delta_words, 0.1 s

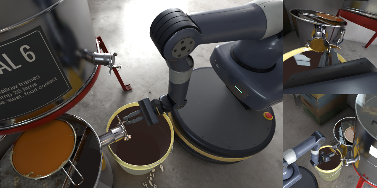R -33 639 303, -90 30 -30, -42 -48 77, 12. Camera 1037, 3 82 57, 100 -4 0

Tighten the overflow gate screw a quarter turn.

R right 1 near 1 tipnear 13 tipright 8 close 12
